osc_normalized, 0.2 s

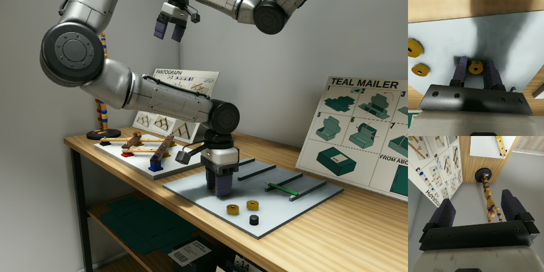R 494 237 396, 15 35 -93, -85 53 6, 94. L 7 90 24, 0 0 -100, 92 40 0, 35. Camera -702 146 336, 97 -3 -25, -3 -100 -1

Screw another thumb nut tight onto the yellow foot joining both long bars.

[0.000, 0.000, 0.000, 0.000, 0.000, 0.000, -1.00, 0.000, 0.000, 0.000, 0.000, 0.000, 0.000, 0.95]
